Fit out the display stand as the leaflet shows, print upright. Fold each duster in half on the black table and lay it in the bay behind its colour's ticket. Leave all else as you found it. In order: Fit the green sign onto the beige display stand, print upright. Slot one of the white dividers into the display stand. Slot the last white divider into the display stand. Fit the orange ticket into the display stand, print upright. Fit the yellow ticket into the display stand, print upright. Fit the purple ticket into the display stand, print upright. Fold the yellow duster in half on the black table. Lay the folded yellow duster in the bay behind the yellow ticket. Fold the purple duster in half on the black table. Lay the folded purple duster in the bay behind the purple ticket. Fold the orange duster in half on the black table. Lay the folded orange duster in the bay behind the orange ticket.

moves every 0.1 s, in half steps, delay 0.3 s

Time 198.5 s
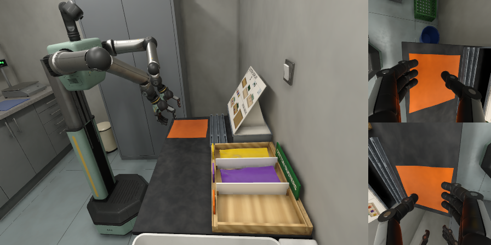C527 R460644544540590514409538516048t500467645i523532646m500532646r477532646e403533479 L466643591540591514591463484048t500533645i523468646m500468646r477468646e433540643

hold
hold
R488516504495500496500 L490512503496500505500
R476536508489502494500e513534517 L480528508490500511500
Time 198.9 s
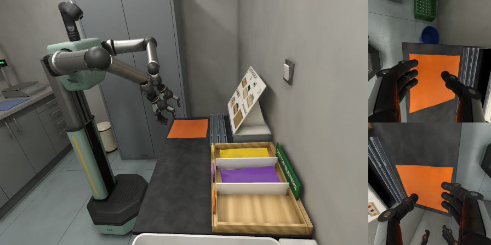C527 R460644544540590514409538516048t500467645i523532646m500532646r477532646e403533479 L466643592540591514591463484048t500533645i523468646m500468646r477468646e433540643

R463562514482504491500e521564529 L469550510485500518500
R455578518476504489500e528572551 L464564512481500523500
R460588517477504487500 L468576512481500523500
R467588514483504489500e513588547 L475580510484500520500
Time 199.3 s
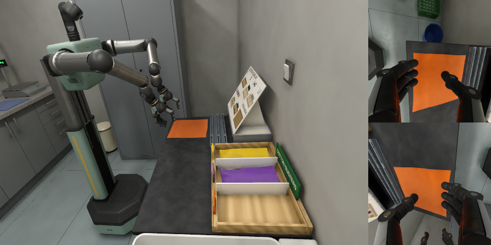C527 R456651545544590507411543514048t500467645i523532646m500532646r477532646e406540482 L462650592532594509594469486048t500533645i523468646m500468646r477468646e432544649

R483574505489502494500e500576523 L485570505
R494558498e498548516 L496554499497500503500
R503540497e498528512 L501538496
R501532498e493530502 L500532500
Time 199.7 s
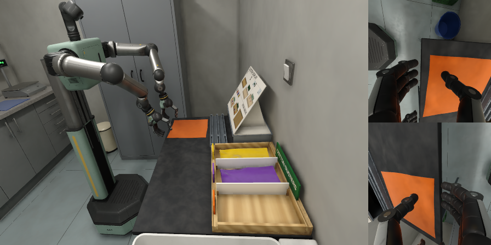C527 R450670548549587494414550510048t500467645i523532646m500532646r477532646e409557492 L457666594519598499598481489048t500533645i523468646m500468646r477468646e431554655

R493518502e489528490 L489516502
R482508504e490522488 L473510505
R477506504 L466508507
R473504503 L459506506
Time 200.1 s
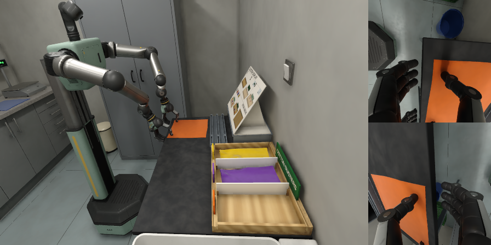C527 R450676547551586494415551510050t500465645i523532646m500532646r477532646e408563492 L457672594520598498597480489050t500535645i523468646m500468646r477468646e430558654

R469504504t500508499 L455506507t500491499
R467502503t500510499 L455504507t500489499
R466502505t500511498 L461496507t500487499
R471500504t500512498 L470490506499502502500t500486499
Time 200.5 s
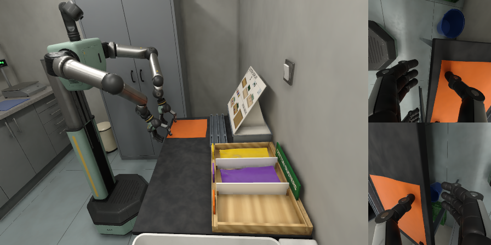C527 R446676548551586494415551510055t500459646i523532646m500532646r477532646e407565491 L451672594521598498597479490056t500541645i523468646m500468646r477468646e430558656

R478498503500500500500t500512498 L486490503498500493500
R487494502501500498500t500512498 L499492502498500482500t500494499
R494490500499500496500t500511499 L504498499499500474500t500502500
R500488500499500491500 L507502498496500469500t500505500
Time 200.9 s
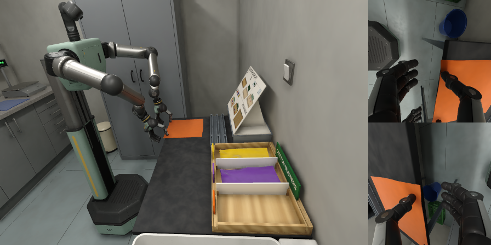C527 R441676549551586494415552510051t500464645i523532646m500532646r477532646e406566490 L446671595522597497597477489044t500530645i523468646m500468646r477468646e429558659

R506490500497500484500t500501500 L507504498496500464500e499510496
R509494499499500480500t500495501 L506504500496500464500
R511498500499500478500t500493501 L505504498496500464500
R511498498497500478500 L507504498498500465500
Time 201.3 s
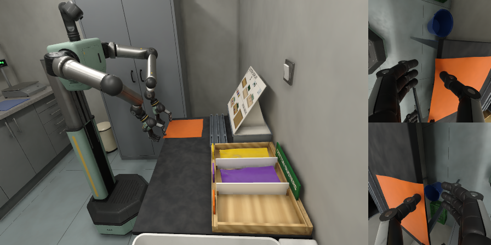C527 R442674549557582493419558509041t500474644i523532646m500532646r477532646e406566491 L448672595543590495589456490046t500532644i523468646m500468646r477468646e429560659

R509500499496500482500 L507504498497500467500
R506500500497500484500 L506504500496500469500
R506498500498500487500 L504502499496500475500
R504498499500500489500 L503500499497500484500
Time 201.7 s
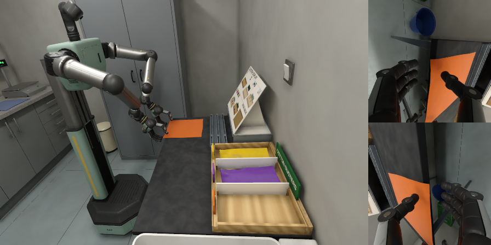C527 R445674548569572492428569508047t500468645i523532646m500532646r477532646e407566494 L450673595564576493576435491047t500533644i523468646m500468646r477468646e428564656

R501498498 L500498500499500491500
hold
hold
hold
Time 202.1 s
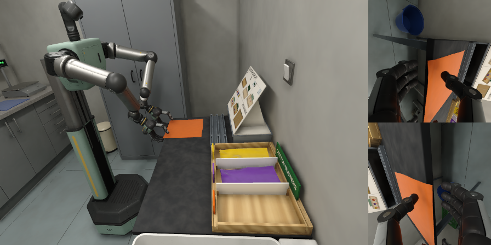C527 R446674548574567491434574508048t500467645i523532646m500532646r477532646e409565498 L452673595574567492567426493047t500533644i523468646m500468646r477468646e429565651

Rt500503500i500497500m500497500r500497500 Lt500497500i500503500m500503500r500503500
Rt500504500i500496500m500495500r500495500 Lt500496500i500505500m500505500r500505500
Rt500504500i500496500
Rt500504500i500496500m500495500r500495500 Lt500496500i500505500m500504500r500504500
Rt500504500i500496500m500495500r500495500 Lt500496500i500505500m500504500r500504500
Rt500504500i500496500r500495500 Lt500496500i500505500m500504500r500504500
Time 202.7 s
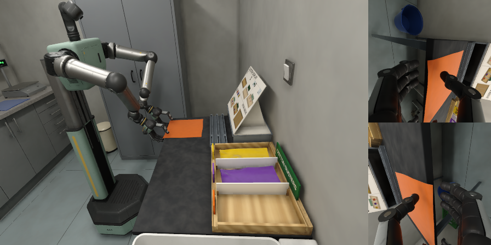C527 R446674548574567491434574508041t500470645i523529646m500529646r477529647e409565497 L452673595574567492566426493041t500530644i523472646m500472646r477471646e429565651

Rt500504500i500496500m500495500r500495500 Lt500496500i500505500m500504500r500504500
Rt500504500i500496500m500496500r500495500 Lt500496500i500504500m500504500r500504500
Rt500504500i500496500m500496500r500495500 Li500504500m500504500r500504500
Rt500504500i500496500m500496500r500495500 Lt500496500i500504500m500504500r500504500
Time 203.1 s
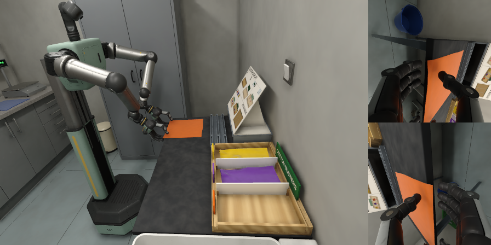C527 R446674548574567491434574508032t500474645i523525646m500523646r477523646e409565497 L452673595574567492566426493032t500526644i523477646m500476646r477476646e429565651

Rt500504500i500496500m500496500r500495500 Li500504500m500504500r500504500
Rt500504500i500496500m500496500r500495500 Lt500496500i500504500m500504500r500504500
Rt500504500i500496500m500496500r500495500 Li500504500m500504500r500504500
Rt500504500i500496500m500496500r500495500 Lt500497500i500504500m500504500r500504500
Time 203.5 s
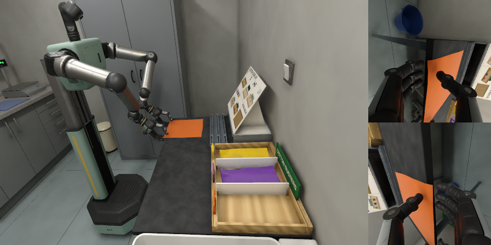C527 R446674548574567491434574508023t500478645i523520646m500519646r477517647e409565497 L452673595574567492566426493024t500522644i523482646m500481646r477480646e429565651

Rt500504500i500496500m500496500r500495500 Lt500497500i500505500m500504500r500504500
Rt500504500i500496500m500496500r500495500 Lt500497500i500505500m500504500r500504500
Rt500504500i500496500m500495500r500495500 Lt500497500i500505500m500504500r500504500
Rt500504500i500496500m500495500r500495500 Lt500497500i500505500m500504500r500504500
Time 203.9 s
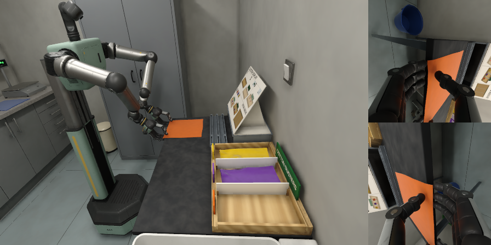C527 R446674548574567491434574508014t500483645i523515646m500514646r477511647e409565497 L452673595574567492566426493016t500519644i523487646m500485646r477485646e429565651

Rt500504500i500496500m500495500r500495500 Lt500497500i500505500m500504500r500504500
Rt500504500i500496500m500495500r500495500 Lt500497501i500505500m500504500r500504500
Rt500504500i500496500m500495500r500495500 Lt500497501i500505500m500504500r500504500
Rt500505500i500496500m500495500r500496500 Lt500496500i500505500m500504500r500504500
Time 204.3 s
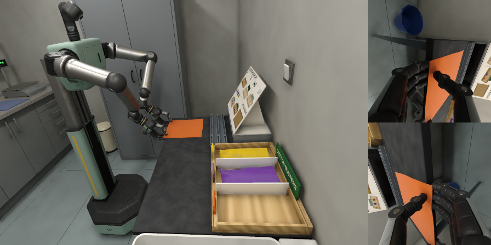C527 R446674548574567491434574508004t500487645i523511646m500509647r477506647e409565497 L452673595574567492566426493008t500516644i523493647m500490646r477490646e429565651

Rt500505500i500496500m500495500r500499499 Lt500495500i500505500m500505500r500505500
Rt500501499i500495500m500494499 Lt500495500m500505500r500505500
Rt500501499i500495500r500500499 Lt500495500i500501500m500505500r500505500
Ri500495500m500497499 Lt500498499i500502499m500503499r500502500
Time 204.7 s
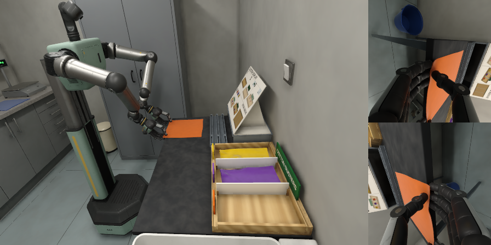C527 R446673548574567491434574508000t500488646i523506646m500506648r477503648e409565497 L451673595574567492566426493001t500512645i523498647m500494647r477494646e429565651

Rt500506497i500500499m500496498r500499499 Lt500492497i500505498m500505498r500502499
Rt500509497i500500499m500495498r500497499 L500500500r500502499
hold
hold
Lm500506498
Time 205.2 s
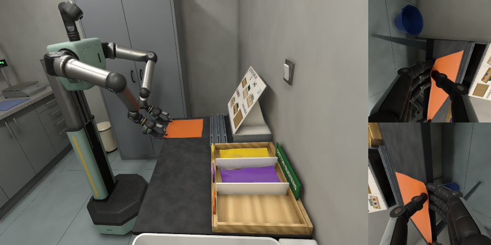C527 R446674548574567491434574508000t500488646i523502646m500505648r477502646e409565497 L451673595574567492566426493000t500512646i523498647m500494648r477499646e429565651

L500498500
R497496501 L498496499
R496494501 L497494501
R494492500 L496490501
R493488502t500508496i500499499 L494488500
R493490502t500509496m500493497r500498499 L492490499
R496494501t500510496 L493494502t500491496
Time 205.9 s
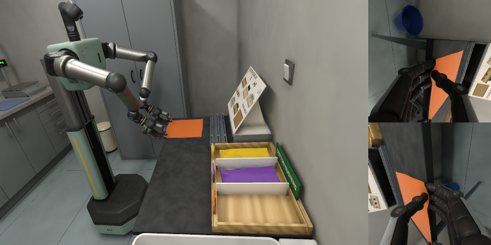C527 R446673548574567491434574508000t500488646i523502646m500505648r477501646e409565497 L451672595574567492567426493000t500512646i523500647m500494648r477499646e429565652

Rt500510496i500499500m500492497r500498499 Lt500490496i500501499m500507497r500501499
Rt500511495m500491496r500498499 Lr500502499
Rt500511495i500498500r500497499 Lt500489495i500502499
Rt500512495m500490496 Lt500488495m500508497r500502499
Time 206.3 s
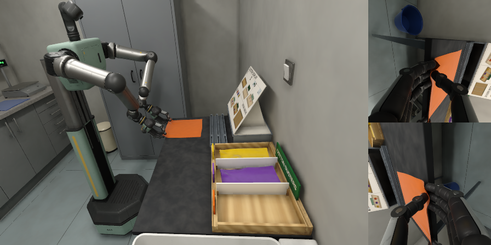C527 R445671548574567491434574508000t500489645i523501645m500506648r477500645e408565496 L450670595574567492566426493000t500512646i523503646m500494648r477499646e429565653

R496498501t500513494i500498499 L496498501t500487494m500509496r500503499
R487494502500500506500t500514494i500498499m500489495r500497498 L487494502500500506500i500501499
R476488502502500513500t500514493i500498499m500488495r500496498 L476490502502500513500t500486493i500502499m500510496r500503498
R464484504503500520500t500514493 L463484502503500522500t500485493r500503498
R454480504503500527500 L454478504503500527500
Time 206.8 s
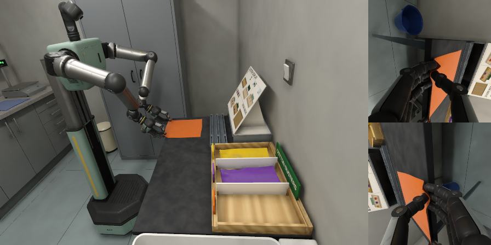C527 R444671549573567491433574508000t500490645i523499645m500506648r477499645e408565496 L450670595574567492567426493000t500511646i523505644m500494648r477501645e429565653

R449474505504500531500e462534458 L449474507504500531500m500511496e479530546
R447474504503500533500e478524479 L447476506503500533500e488516521
R450476503503500533500e493510495 L449476507503500533500t500486493m500512495
R450478503503500533500e505494504 L449476507505500532500r500503499
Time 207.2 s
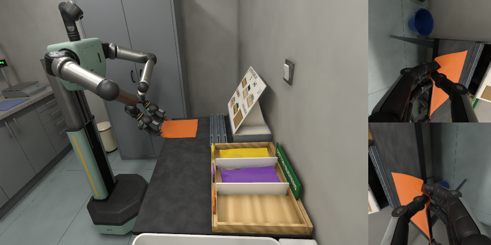C527 R435667550558581494420559509000t500491645i523498644m500507649r477498645e400572484 L440666596558581493581442491000t500510645i523506643m500493648r477502644e424571665

R452478504502500530500e516476508 L451478506505500532500e512476490
R456480503501500528500e522464510 L456480505504500529500e517462489
R463484503502502524500e520464509 L464484504503500522500e512462490
R474490501501502515500m500486494e512472507 L475490504503500514500e512474491
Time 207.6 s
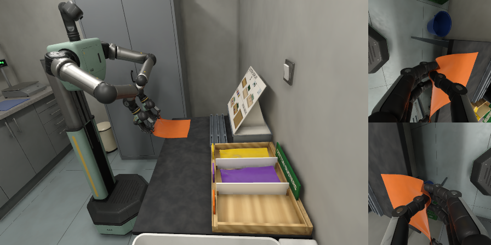C527 R424663551538593496408538510000t500491645i523498644m500507649r477498645e400571484 L429662597537593495592463489000t500509645i523506643m500492648r477501645e424569666

R487494500499500508500 L489494502e506486496
hold
R498500499 L497500501
hold
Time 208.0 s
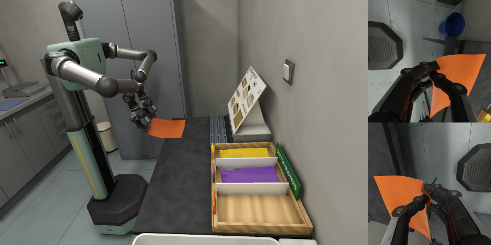C527 R418660551526597497404526511000t500491645i523498644m500508649r477499645e403565485 L423659598526596497596474489000t500509645i523507643m500492648r477501645e427564664

R501498498 L502498501499498502500
R514486497501500503500e507474498 L515484499501498504500e508472503
R533472497502500507500e515444499 L535470498501500509500e515446501
R558456493502498513500e520418503 L559454496502500513500e516424502
R578446490501498520500e516422504 L581446493501500520500e514420497
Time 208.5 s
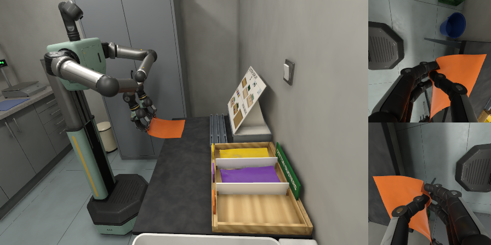C527 R418660551525597497404525511000t500491645i523498644m500508649r477499645e404563485 L423659598524597497596475489000t500508645i523507643m500492648r477501645e427561664

R595454490502500524500e513448511 L596454493502500524500e510442491
R602472488504500525500e516472527 L605472491502500524500e510472474
R603504486504500525500 L603504491503500522500e511498451
R600532488503500522500 L602534490503500522500
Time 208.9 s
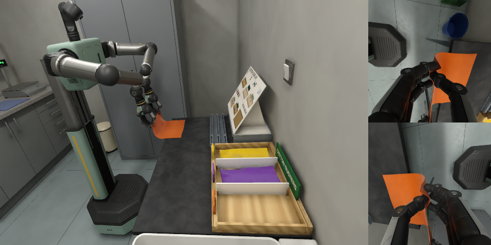C527 R432650550514599498402514511000t500491645i523498644m500508649r477499645e408549487 L437649596513599499599487489000t500508645i523507643m500492648r477501645e430547663

R585556488502500518500 L588558492502500518500
R567564490502500511500 L570566496500500513500
R552568491501498509500 L552570498500500511500
R541560494499498508500 L541562498502500507500
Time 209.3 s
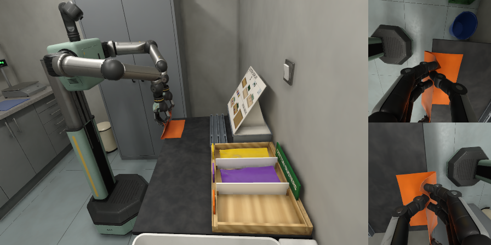C527 R453654548495600501401495511000t500491645i523498644m500508649r477499645e413551499 L458652594495600501599506489000t500508645i523507643m500492648r477501645e432550650

R534544493499500504500 L537544498501500503500
R530524494500500500500 L532524499
R517510494 L519510501501502498500
R506500496 L506502502
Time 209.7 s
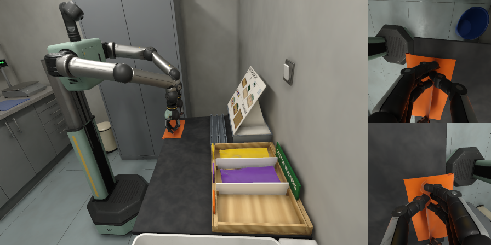C527 R463667547486599502402486511000t500491645i523498644m500508649r477499645e415560517 L469666593485599501598515490000t500508644i523507643m500492649r477501645e430559634

hold
hold
R499498497499500497500m500486494 L501498503499500496500
R499498497498500495500t500505496i500507501m500494496r500504500 Lt500495496i500492502m500505496r500496500
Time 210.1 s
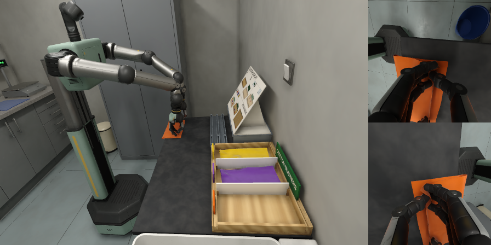C527 R467669546486599502402486511000t500491644i523498644m500508649r477499645e415562522 L472669592485599501598515489000t500508644i523507643m500492649r477501645e429561629

R501496498498500493500t500489500i500521503m500510498r500520502 L503496503500500494500t500511500i500480503m500490498r500480502
R503496497500500494500t500477501i500527503m500522498r500526502 L503496503500500494500t500524501i500468503m500480499r500474502
R504496499500500494500t500474501i500520501r500527501 L504496501500500494500t500527501m500481499r500472501
R504496499499498496500t500482500i500518500m500516499r500518500 L506496500499500496500t500518501i500482501m500484500r500482500
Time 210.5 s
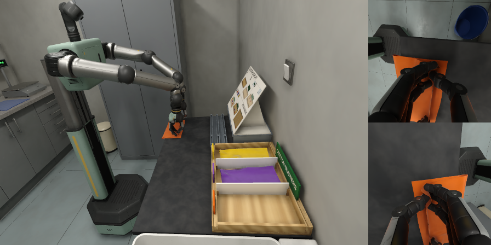C527 R467669546488599501401488511000t500492644i523501644m500508648r477501645e415561519 L473669592487599501599513489000t500508644i523503644m500491648r477499645e430560631

R507494498499498496500t500491500 L509496499498500495500t500509500i500488500
R509492499500500494500m500504500 L509494499498500493500
R504480499500500489500 L504480501500500489500
R496466501497500484500 L496466501499500485500
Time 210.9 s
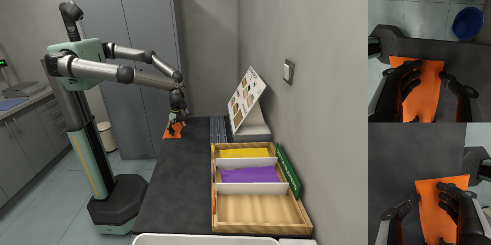C527 R469669546491600501401491511044t500468645i523527646m500529647r477529647e415561518 L475668592491600501599509489043t500532645i523474647m500471647r477470647e430560632

R476460502497500480500 L476460502499500480500
R458458504497500473500e480486410 L458458504497500473500e502486588
R443464505496500469500e471496409 L442462507496500469500
R429472508497500467500e472496424 L427472507495500466500
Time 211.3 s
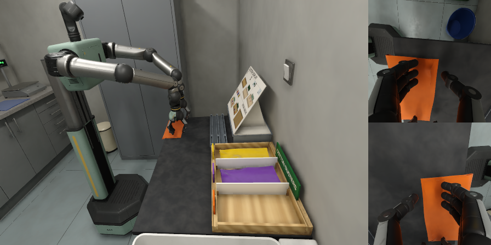C527 R470664546501600500401501511048t500467645i523532646m500532647r477532647e414556507 L476664592500600500599500489047t500534645i523468647m500468647r477468647e432555643

R424484509498500465500 L423482506496500464500
R427492507497500463500 L428492506496500464500
R440498508496500464500 L439498503496502464500
R447504504497500467500 L447504504497502467500
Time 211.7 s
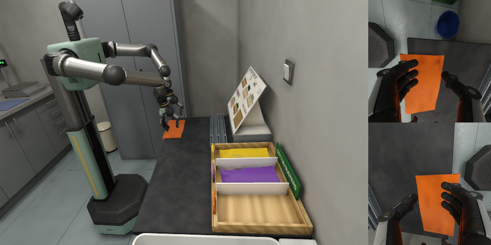C527 R457657547524597497404524511048t500467645i523532646m500532647r477532647e408555489 L463657594524597497597476490048t500534645i523468647m500468647r477468647e430553661

R458506504497500473500 L457504506498500471500
R471504504499500480500 L471502502497500480500
R484502503498500489500 L483500500498500489500
R494498500
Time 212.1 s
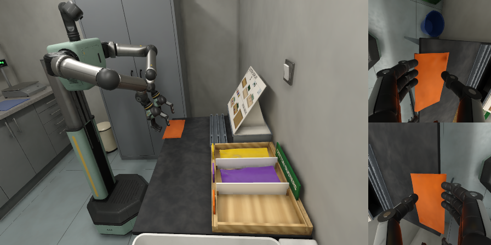C527 R445657548548587495413548510048t500467645i523532646m500532647r477532647e405559485 L451656595547588495587452490048t500534645i523468647m500468647r477468647e429557664

L496500501
hold
hold
R497510503499500496500 L496506501499500496500
